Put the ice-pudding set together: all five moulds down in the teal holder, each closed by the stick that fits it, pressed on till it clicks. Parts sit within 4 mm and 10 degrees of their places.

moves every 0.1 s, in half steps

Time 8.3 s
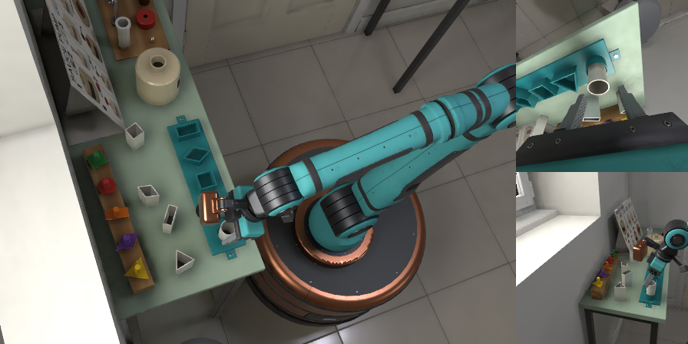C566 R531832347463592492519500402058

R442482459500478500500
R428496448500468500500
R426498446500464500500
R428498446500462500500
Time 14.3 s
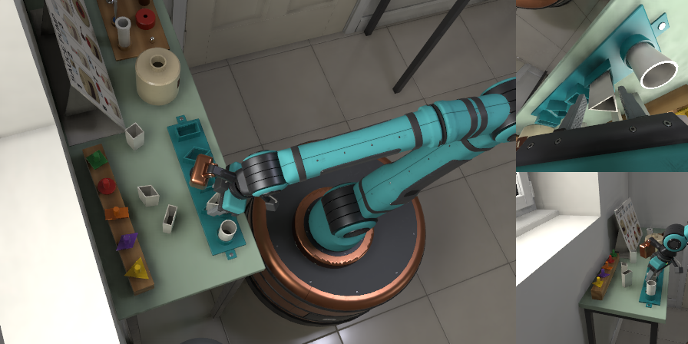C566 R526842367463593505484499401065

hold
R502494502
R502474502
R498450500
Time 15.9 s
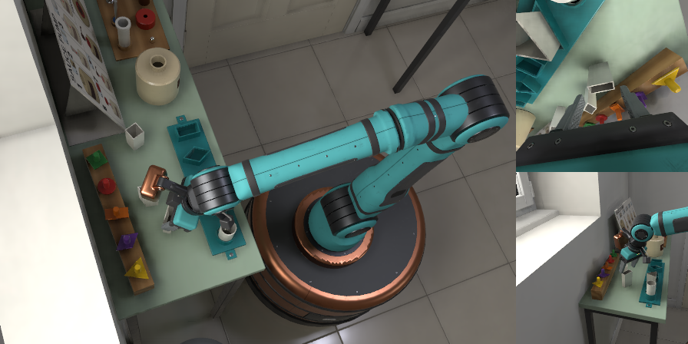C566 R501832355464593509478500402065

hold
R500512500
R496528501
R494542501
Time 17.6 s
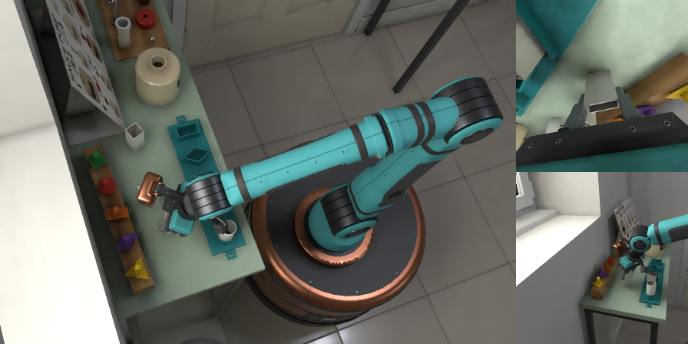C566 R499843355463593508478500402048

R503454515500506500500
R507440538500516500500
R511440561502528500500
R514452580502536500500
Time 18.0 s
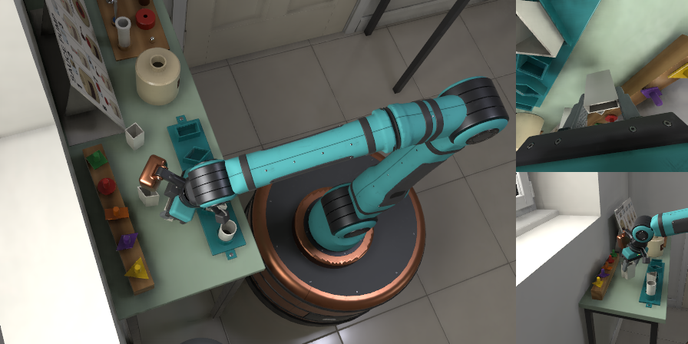C566 R500834362464593512467500406048

R514464590502540500500
R514476594500542500500
R513484596500542500500
R515490596502544498500
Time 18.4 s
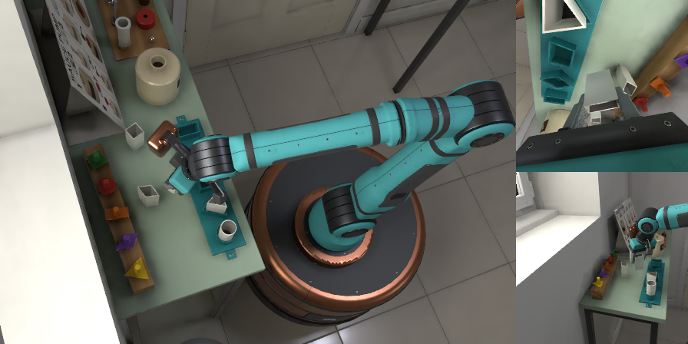C566 R502830379468593520444499417048

R515494596502542498500
R517496597502542498500
R517498597502542500500
R517498597502544500500
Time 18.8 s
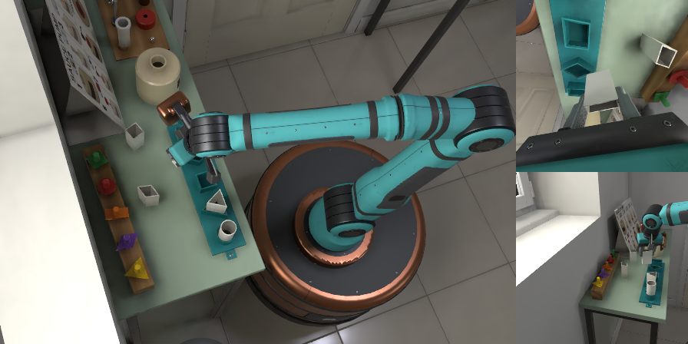C566 R504829394474593527427499432048

R518500595502544500500
R516502594502542500500
R516506590500540500500
R513510573500534498500
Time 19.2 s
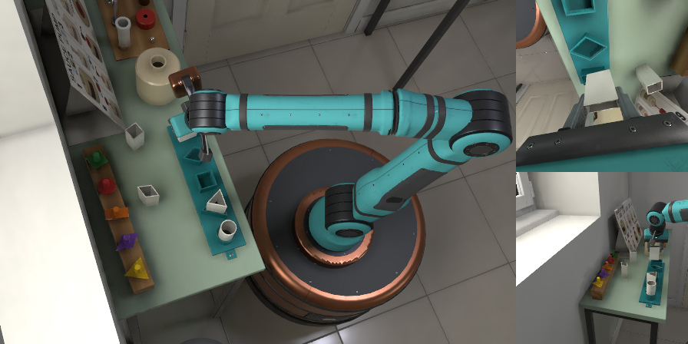C566 R507830412483593533410499456048

R510514555502526498500
R507512530502516498500
hold
hold
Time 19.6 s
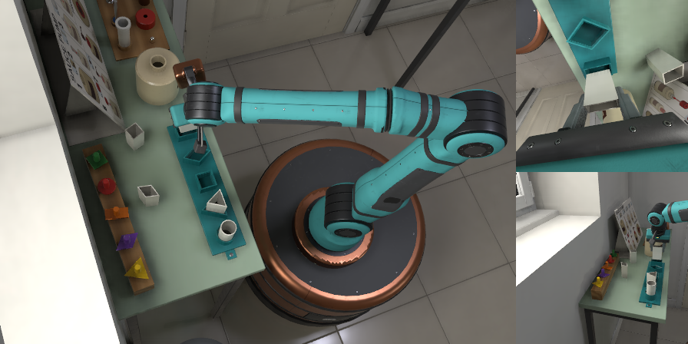C566 R508832418487593535406500465048

hold
R502512500500500502500
R504528501
R504540503
R502540500500500502500
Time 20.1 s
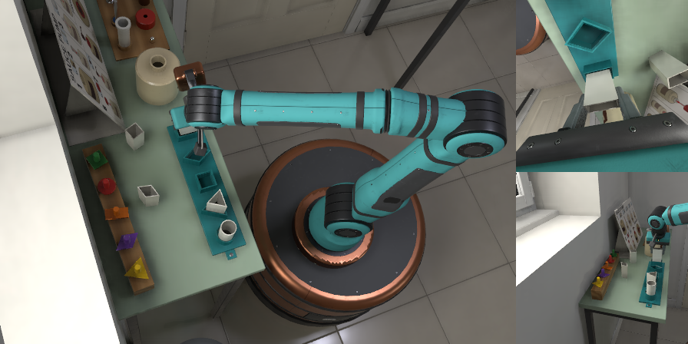C566 R508836418486593535406500465048

R502534500
R502524500
hold
R502502500
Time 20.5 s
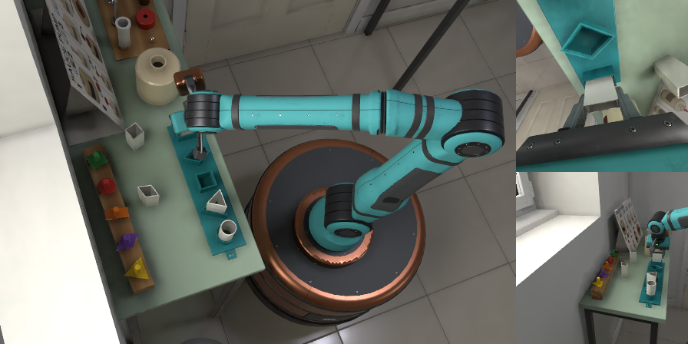C566 R508841418486593535406499465048

hold
hold
R502498500500500500514
R502498500500500500512
hold
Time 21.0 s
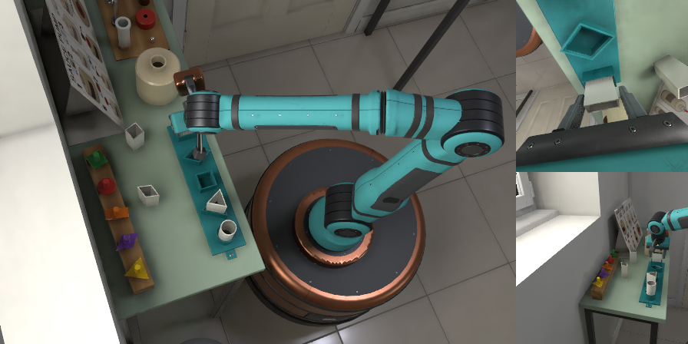C566 R508841418486593535406499465060

hold
R502486500
R502464500
R501436494500494500500
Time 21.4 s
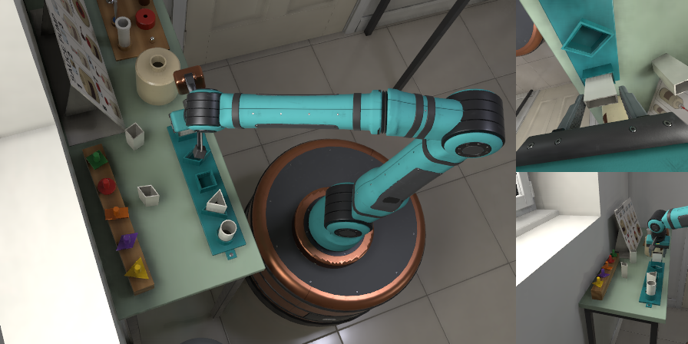C566 R508838418486593535407499464060

R497412481502488500500
R475414467502480502500
R445440458502476502500
R414472456502472500500
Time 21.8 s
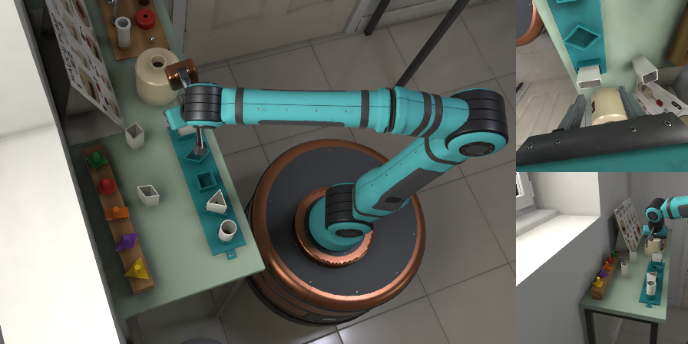C566 R502825412481592534412499453060

R393496462502470500500
R389508474502470500500
R393520485502470502500
R414528491502474502500
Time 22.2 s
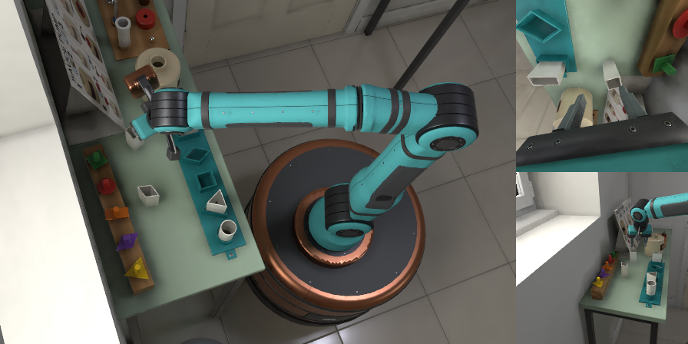C566 R482827407475592531422500438060

R444534496502480502500
R472526499500488502500
hold
R500502502
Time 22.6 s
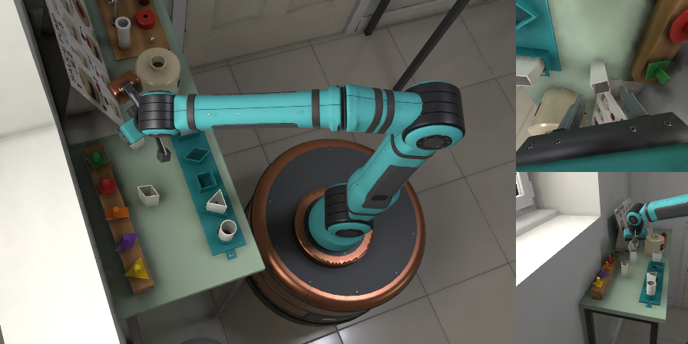C566 R477832407473592530426500432060

hold
hold
hold
R500512502
R497528506
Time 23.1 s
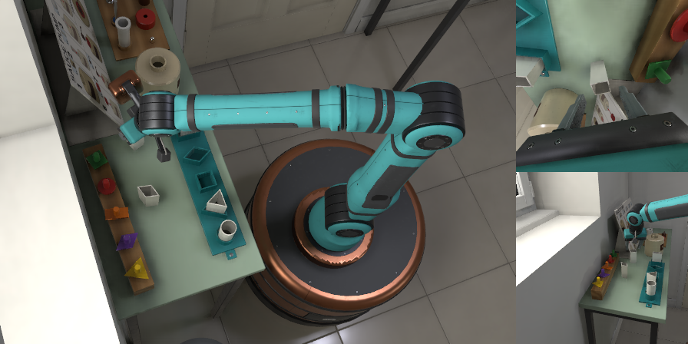C566 R476833407473592529426500432060

R495544507
R495548507
R497542508
R497534506
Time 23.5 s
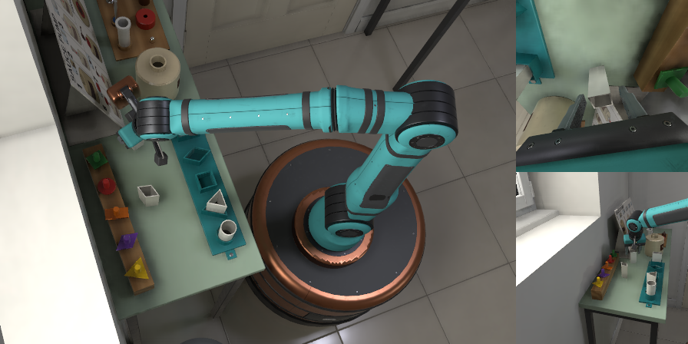C566 R475842409473592529426500432060

R499518504
hold
hold
hold
R502498500502500500465
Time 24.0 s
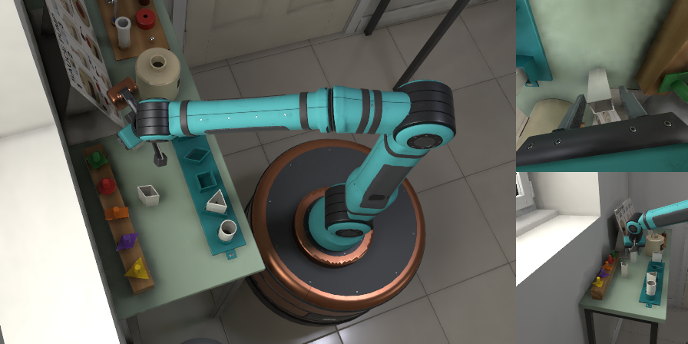C566 R475843409473592529426500432060

hold
hold
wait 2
R504496499500500500492
R507484497
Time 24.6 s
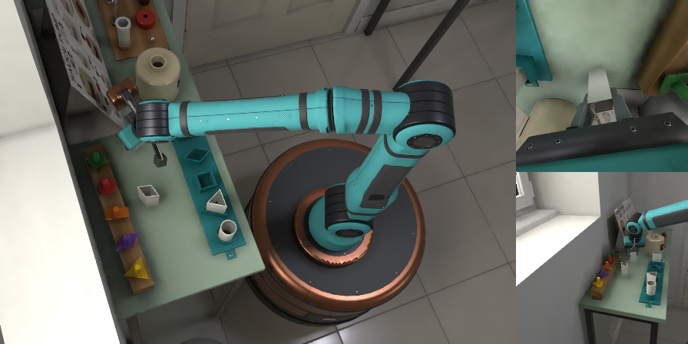C566 R475844409473591530426500432032

R511462494500496500500
R520446489500488502500
R534442482500474502500
R545452474500464500500
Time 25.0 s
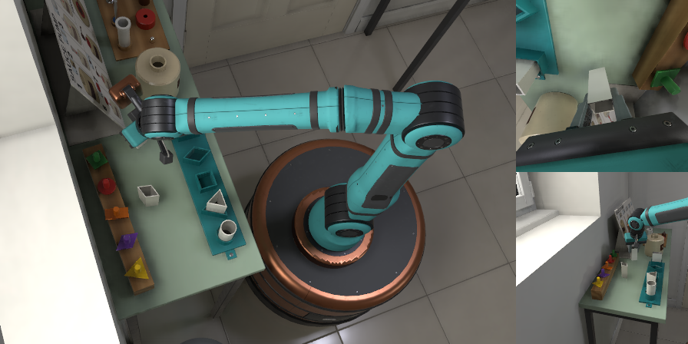C566 R477837408471591529429500429032

R552462469500458500500
R555474465500458500500
R555480465500458500500
R557484464498458500500
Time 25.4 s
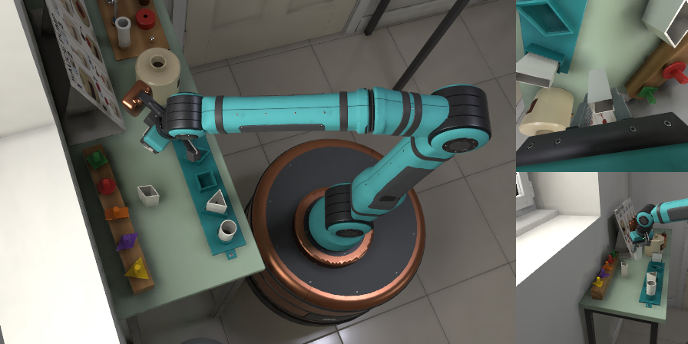C566 R486831402465591521449501414032

R559488464498456500500
R561492464498456500500
R561492464500456500500
R559494464500458500500
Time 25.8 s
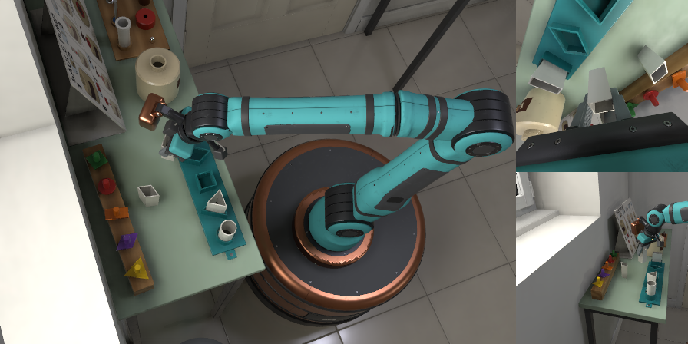C566 R497830395460591509478500402032

R559496464500458500500
R561498464500458500500
R561498464498456500500
R561500464498456500500
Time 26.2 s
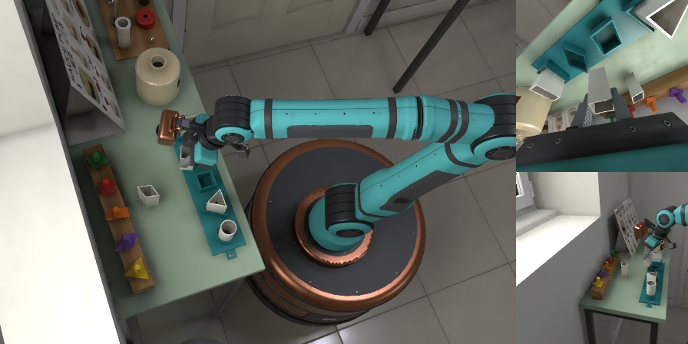C566 R508830388459591499504501400032

R561502464498456500500
R557506468500460500500
R550512472500464500500
R534512482500474500500
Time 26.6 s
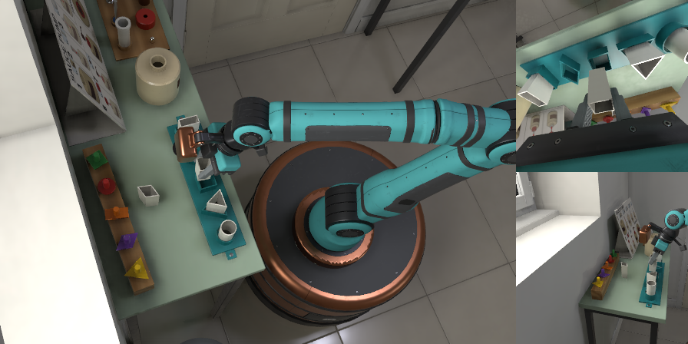C566 R518831382461591489530501405032

R518508491
hold
R502498500498500498500
R502498502
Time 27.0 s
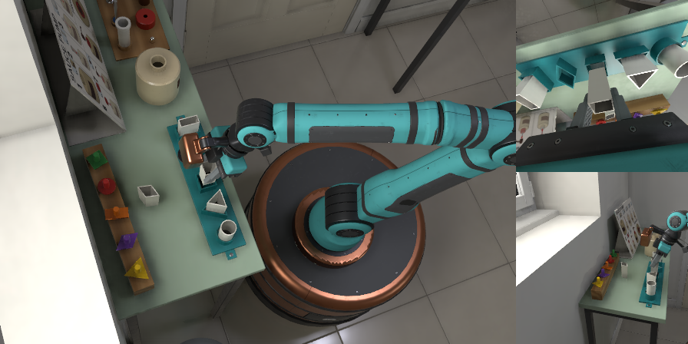C566 R520832381462591486536501407032

hold
hold
hold
R500512502
R500528502498500502500
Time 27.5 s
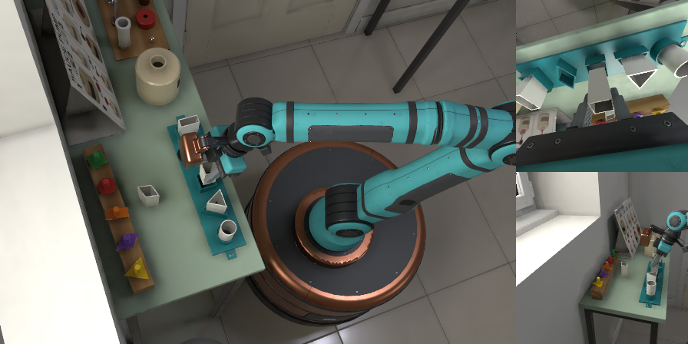C566 R520832381462591486536500407032

R500542502
R502542502
R502534500
R502526500
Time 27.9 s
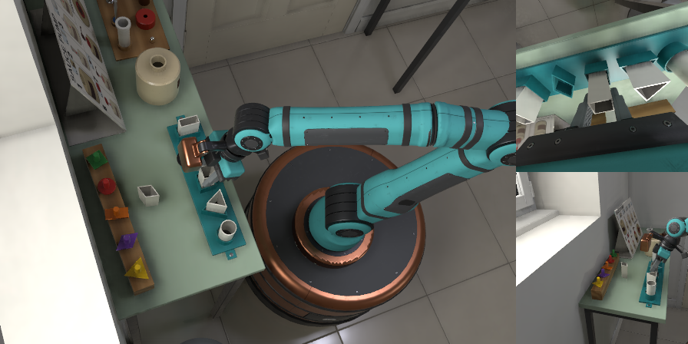C566 R519840381462591485536499407032

hold
hold
hold
hold
R502500502500500500514
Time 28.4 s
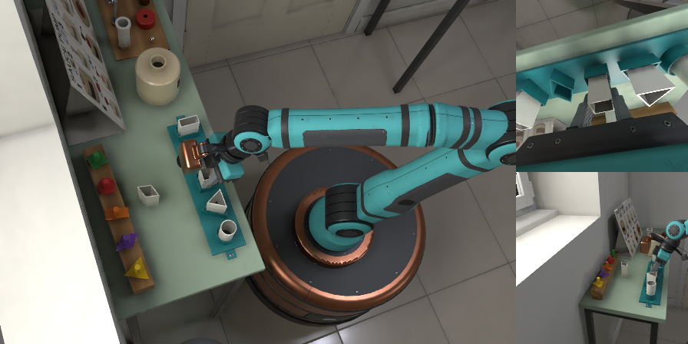C566 R520842381462591485536499407032

R502500502500500500513
hold
hold
R500494500
R494476497
